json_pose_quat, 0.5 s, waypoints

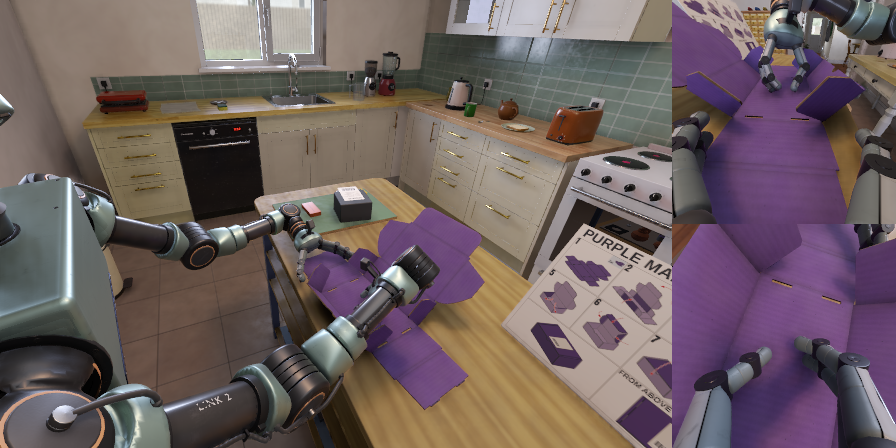R 608 -1 873, -5 55 -84, 95 29 13, 29, tips 0 -22 146, 12 19 147, -12 28 149. L 607 159 880, 2 -97 -25, -100 -1 -3, 126, tips 0 86 138, 12 -85 140, -12 -85 140. Base. Camera 193 -442 1473, 50 69 -52, 82 -58 3
{"right": {"position": [0.608, -0.001, 0.873], "rotation": [0.187, -0.555, -0.781, -0.217], "gripper": 0.029, "thumb": [0.000, -0.022, 0.146], "index": [0.012, 0.019, 0.147], "middle": [-0.012, 0.028, 0.149]}, "left": {"position": [0.607, 0.159, 0.880], "rotation": [0.425, 0.556, -0.561, 0.443], "gripper": 0.126, "thumb": [0.000, 0.086, 0.138], "index": [0.012, -0.085, 0.140], "middle": [-0.012, -0.085, 0.140]}, "base": [0.000, 0.000, 0.000]}

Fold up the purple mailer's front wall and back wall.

{"right": {"position": [0.588, -0.006, 0.855], "rotation": [0.216, -0.533, -0.798, -0.181], "gripper": 0.027, "thumb": [0.000, -0.027, 0.147], "index": [0.012, 0.020, 0.147], "middle": [-0.012, 0.014, 0.147]}, "left": {"position": [0.609, 0.159, 0.879], "rotation": [0.426, 0.561, -0.556, 0.441], "thumb": [0.000, 0.087, 0.137], "index": [0.012, -0.087, 0.139], "middle": [-0.012, -0.086, 0.140]}}
